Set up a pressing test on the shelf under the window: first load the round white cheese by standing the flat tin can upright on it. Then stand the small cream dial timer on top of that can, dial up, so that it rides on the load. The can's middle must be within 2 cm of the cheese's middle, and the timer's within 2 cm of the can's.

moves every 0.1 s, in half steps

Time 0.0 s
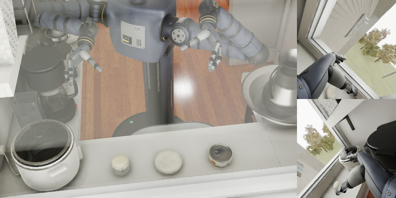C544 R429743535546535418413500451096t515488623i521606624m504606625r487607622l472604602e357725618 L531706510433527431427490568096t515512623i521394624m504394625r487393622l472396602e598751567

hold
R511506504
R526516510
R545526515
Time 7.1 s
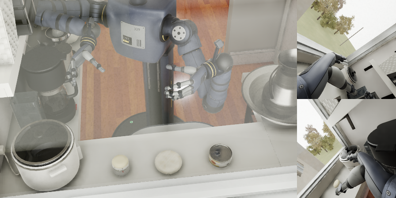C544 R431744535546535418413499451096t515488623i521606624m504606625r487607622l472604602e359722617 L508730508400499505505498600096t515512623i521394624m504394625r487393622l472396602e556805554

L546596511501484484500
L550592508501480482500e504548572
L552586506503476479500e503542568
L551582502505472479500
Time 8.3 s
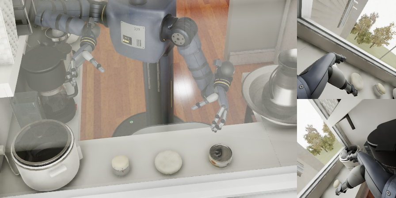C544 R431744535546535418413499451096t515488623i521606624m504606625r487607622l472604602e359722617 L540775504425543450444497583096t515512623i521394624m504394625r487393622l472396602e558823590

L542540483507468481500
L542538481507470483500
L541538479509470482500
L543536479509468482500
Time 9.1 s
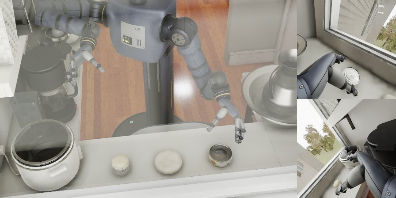C544 R431744535546535418413499451096t515488623i521606624m504606625r487607622l472604602e359722617 L558790496462562432416507554096t515512623i521394624m504394625r487393622l472396602e557825594

L509508494
hold
hold
hold
L500514490
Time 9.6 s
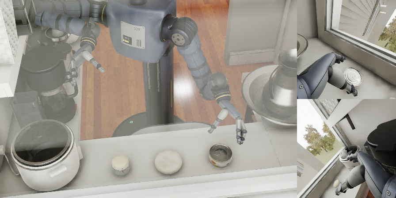C544 R431744535546535418413499451096t515488623i521606624m504606625r487607622l472604602e359722617 L559791495463563432415507552096t515512623i521394624m504394625r487393622l472396602e557825594

L499530480
L496544472
L493548469
L489546469
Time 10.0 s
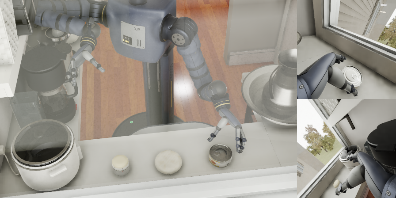C544 R431744535546535418413499451096t515488623i521606624m504606625r487607622l472604602e359722617 L558799490463563432415507553096t515512623i521394624m504394625r487393622l472396602e554826595

L488540474
L489532482
L492524487
L495512493
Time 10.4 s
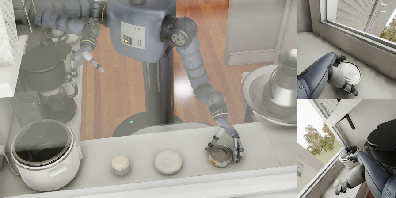C544 R431744535546535418413499451096t515488623i521606624m504606625r487607622l472604602e359722617 L556806485463563432415507553096t515512623i521394624m504394625r487393622l472396602e550828596

hold
hold
hold
Lt500492501i500508501m500508500r500508500l500506503
Lt500488501i500512501m500512500r500512500l500509505
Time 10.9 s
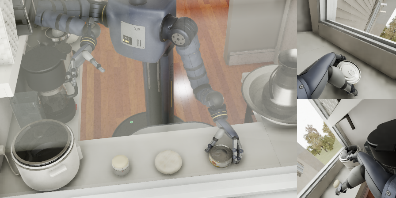C544 R431744535546535418413499451096t515488623i521606624m504606625r487607622l472604602e359722617 L556807485463563432415507552096t515510624i521397625m504396625r488395622l472397603e550828596

Lt500488501i500512501m500512500r500512500
Lt500499500i500504500m500505500r500505500l500506503
Lt500497500i500501500m500499500r500506500l500504502
Lt500485502i500506501m500502500r500504500l500505502
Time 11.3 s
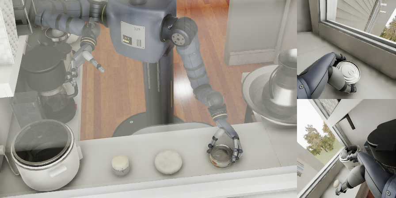C544 R431744535546535418413499451096t515488623i521606624m504606625r487607622l472604602e359722617 L556807485463563432415507552084t515503624i521405625m504404625r488407621l473404607e550828596

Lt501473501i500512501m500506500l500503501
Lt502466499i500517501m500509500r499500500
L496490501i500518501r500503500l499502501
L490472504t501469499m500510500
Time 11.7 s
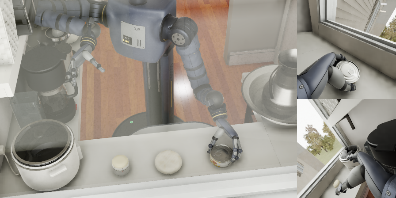C544 R431744535546535418413499451096t515488623i521606624m504606625r487607622l472604602e359722617 L555806485463563432415507553080t515500625i521405625m504404625r488407621l472407608e550828595

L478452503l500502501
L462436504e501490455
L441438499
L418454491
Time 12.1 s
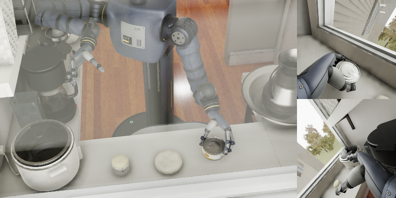C544 R431744535546535418413499451096t515488623i521606624m504606625r487607622l472604602e359722617 L545794485463563432415507552080t515500625i521405625m504405625r488408621l473408608e549826587

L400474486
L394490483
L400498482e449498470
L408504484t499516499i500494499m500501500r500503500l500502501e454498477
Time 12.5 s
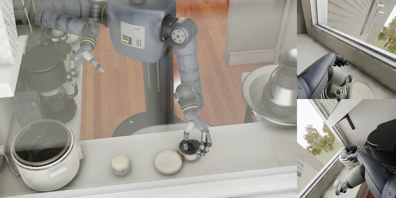C544 R431744535546535418413499451096t515488623i521606624m504606625r487607622l472604602e359722617 L523792481463563432415507552038t516471624i521422626m504414625r488411621l473408608e537826577

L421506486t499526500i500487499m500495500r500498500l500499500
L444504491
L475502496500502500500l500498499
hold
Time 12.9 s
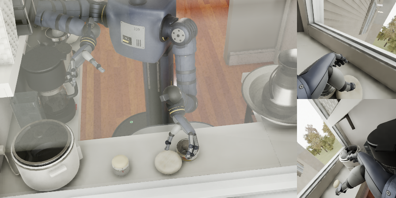C544 R431744535546535418413500451096t515488623i521606624m504606625r487607622l472604602e359722617 L513792479463563432415507553073t515497624i521409625m504409625r488409621l473409609e530825575

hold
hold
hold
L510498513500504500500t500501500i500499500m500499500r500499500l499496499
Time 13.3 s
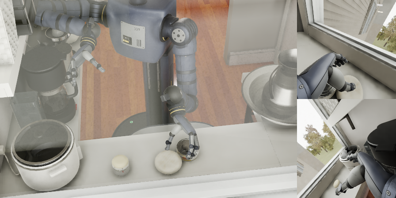C544 R431744535546535418413499451096t515488623i521606624m504606625r487607622l472604602e359722617 L514792479463563432415507553073t515497624i521409625m504409625r488409621l473410609e531825575

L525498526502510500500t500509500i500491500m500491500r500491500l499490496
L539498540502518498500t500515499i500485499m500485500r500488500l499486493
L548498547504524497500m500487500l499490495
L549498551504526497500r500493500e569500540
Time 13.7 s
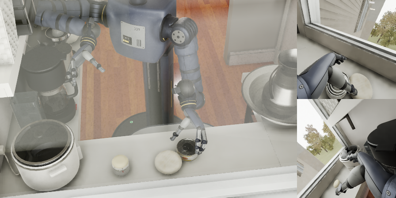C544 R431744535546535418413499451096t515488623i521606624m504606625r487607622l472604602e359722617 L522792488454565439424507565096t515512623i521395624m504395626r488397621l472398603e539827581

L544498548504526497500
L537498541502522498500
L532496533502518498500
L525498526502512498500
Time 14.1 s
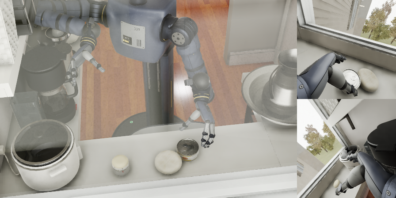C544 R431744535546535418413499451096t515488623i521606624m504606625r487607622l472604602e359722617 L530792497447567448435507576096t515512623i521395624m504394625r488393622l472396602e551826589

L517498519
L508500511500502500500
L501500504500502500500
hold
hold
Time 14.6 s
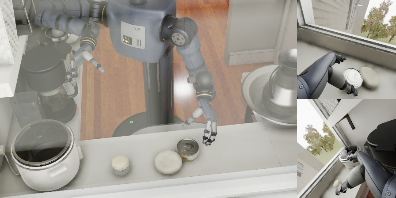C544 R431744535546535418413500451096t515488623i521606624m504606625r487607622l472604602e359722617 L531792499446567449437507577096t515512623i521395625m504394625r488393622l472396602e553826591

L493512493
L486526488
L479538485
L477544483
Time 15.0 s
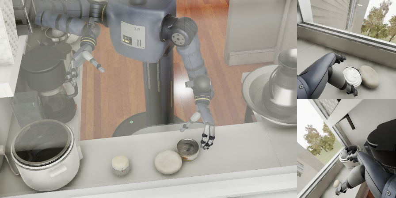C544 R431744535546535418413499451096t515488623i521606624m504606625r487607622l472604602e359722617 L529797497446567449437507577096t515512623i521395624m504394625r488393622l472396602e550827594

L479542485
L484536486
L488530490
L491524491
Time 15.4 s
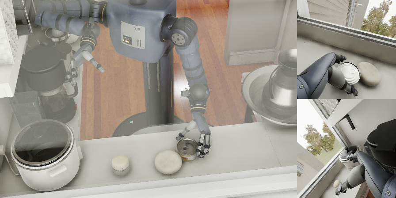C544 R431744535546535418413499451096t515488623i521606624m504606625r487607622l472604602e359722617 L525805494446567449437507577096t515512623i521395625m504394625r488393622l472396602e546829597

hold
hold
hold
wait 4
Lt500488501i500509501m500508500r500508500l500506503
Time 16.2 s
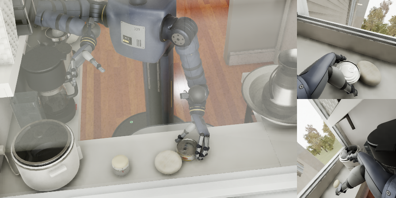C544 R431744535546535418413499451096t515488623i521606624m504606625r487607622l472604602e359722617 L524806494446567449436507577096t515512623i521395625m504394625r488393622l472396602e546829598

Lt500485501i500512501m500512500r500512500l501509505
Li500512500m500511500r500512500
Lt499500500i500498500m500505500r500505500l500506503
Lt500497501i500501501m501500500r500505500l500502501
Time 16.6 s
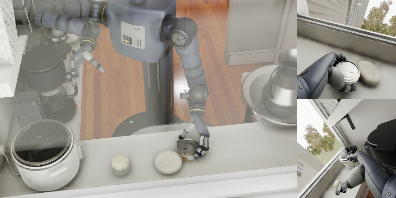C544 R431744535546535418413499451096t515488623i521606624m504606625r487607622l472604602e359722617 L524806494446567449436507577083t515502624i521403625m504404625r488406622l473405607e546829598

Lt501482501i500510501m500503500l500503501
Lt502467499i500518501m500507500
Lt502456494i499523500m500512499r500506500
L500490502
L501476504e512494484
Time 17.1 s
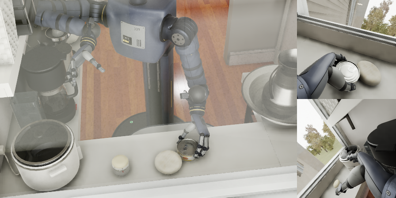C544 R431744535546535418413499451096t515488623i521606624m504606625r487607622l472604602e359722617 L524806494446567449437507577079t515499625i521405625m504405625r487408621l473408608e546829597

L499458504500498500500t501461495i500521501
L493442505500494500500t501463496i500520501m500511500
L481440495500488500500t501465496i500519501m500510500
L464450475500484500500t500467497i500517501
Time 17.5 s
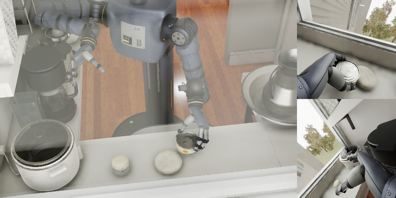C544 R431744535546535418413499451096t515488623i521606624m504606625r487607622l472604602e359722617 L523795494448567447433507574079t516498625i520405625m504405625r487408621l473408608e545827588

L452466463500484500500t500468497m501509500
L449486460500484500500t500469498i500516501r501505500
L454500463500486500500
L458504468500490500500t501470498
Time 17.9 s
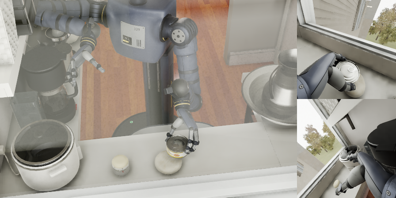C544 R431744535546535418413500451096t515488623i521606624m504606625r487607622l472604602e359722617 L513791485455567441425507565079t515499624i521405625m504405625r488408621l473408608e535825576

L466504475500494500500
L473504482500496500500t501467497i499517501m500509500e484496488
L484502490498496500500t501468498e493498493
L493500497
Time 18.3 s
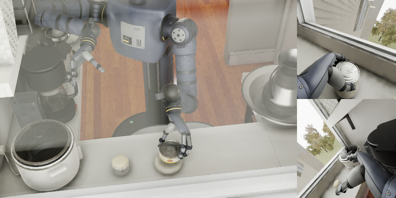C544 R431744535546535418413500451096t515488623i521606624m504606625r487607622l472604602e359722617 L507792481458567439422507562079t515499624i521405625m504405625r488408621l473408608e530824573

Lt501470498i499516501m500508500
hold
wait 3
L500500502m501508500
hold
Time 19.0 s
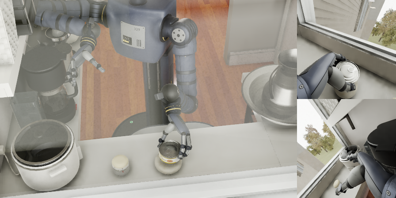C544 R431744535546535418413499451096t515488623i521606624m504606625r487607622l472604602e359722617 L507792481458567439422507562079t515499624i521405625m503405625r488408621l473408608e530825573

L500500500
Lt501471498
hold
L500500500
L496510499
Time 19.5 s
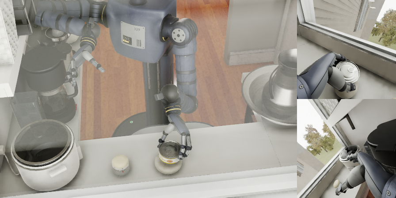C544 R431744535546535418413499451096t515488623i521606624m504606625r487607622l472604602e359722617 L506793480458567439422507562079t515499624i521405625m504405625r488408621l473408608e530825573

L489520498
L489522498
L492520499
L496516499
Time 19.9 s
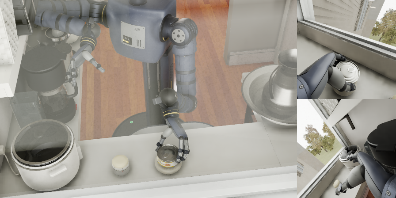C544 R431744535546535418413500451096t515488623i521606624m504606625r487607622l472604602e359722617 L504798480458567439422507562079t515499624i521405625m504405625r488409621l473408608e529826576

L500512500
hold
Lt501472499i499515501
hold
hold
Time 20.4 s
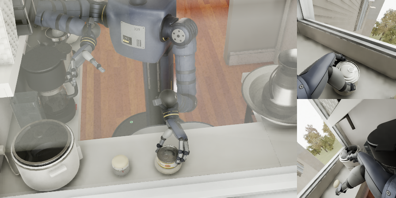C544 R431744535546535418413499451096t515488623i521606624m504606625r487607622l472604602e359722617 L504799480458567439422507562079t515499624i521405625m504405625r488409621l473408608e530826577

L500502500t500486500i500507501m500504500r500502500
Lt500499500i500500501m500499500r500499500
Lt500501500i500498500m500498500r500498500l500498500
L500500500t500502500i500498500m500497500r500497500l500497499
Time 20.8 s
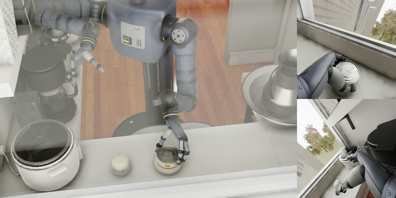C544 R431744535546535418413499451096t515488623i521606624m504606625r487607622l472604602e359722617 L504799480458567439422507562084t514502624i521403626m504403625r487407621l472406608e530826577

L500498500t500503500i500497500m500496500r500496500l500496499
L500496500t501507500i500493499m500493500r500490500l500492496
L500494500t501510499i500493499m500492500r500490500l500491496
L500490500l499492496
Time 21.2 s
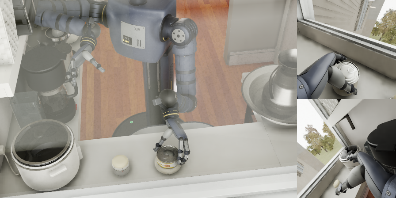C544 R431744535546535418413499451096t515488623i521606624m504606625r487607622l472604602e359722617 L504798480458567439422507562096t515511623i522395624m504395625r487397622l472398603e529826577

L503482506t500503499r500495500
L506470511r500497500
L498450514e493486469
L481438517e481478456
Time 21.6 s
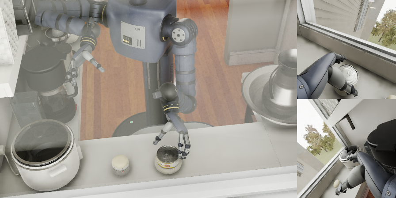C544 R431744535546535418413499451096t515488623i521606624m504606625r487607622l472604602e359722617 L504790482458567439422507562096t515512623i522394624m504394625r487393621l472395602e528825573

L446452515e477476455
L412478510502498500500e471478460
L400494506e470478464
L399498504500498500500e467478469
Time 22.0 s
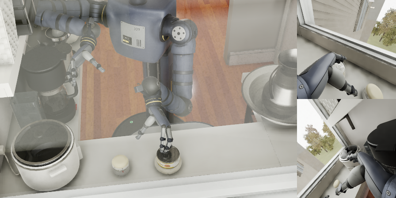C544 R431744535546535418413500451096t515488623i521606624m504606625r487607622l472604602e359722617 L486785484459567438421507561096t515512623i522395624m504394625r487393621l472395602e523820564

L410502504500498500500e460484480
L422504504500498500500e454490491
L436506502e457492499
L446506503e465494499
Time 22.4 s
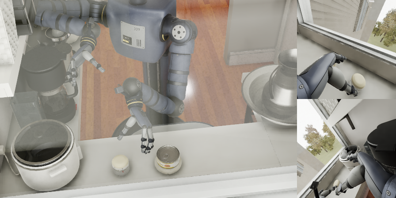C544 R431744535546535418413499451096t515488623i521606624m504606625r487607622l472604602e359722617 L470786484460567438420507559096t515512623i522395624m504394625r487393621l472395602e513817561

L460506502500500502500
L474502500
L486502500
hold
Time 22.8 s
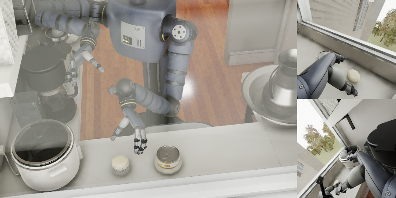C544 R431744535546535418413499451096t515488623i521606624m504606625r487607622l472604602e359722617 L465787485460567438420507559096t515512623i522395624m504394625r487393621l472395602e509816561

hold
hold
L497516492t500486502i499508501m500508500r500509500l500506503
L490536485t500483502i499511501m500512500r500512500l501509505
L484552478t500485501i500513500m500512500r500512500e515508508
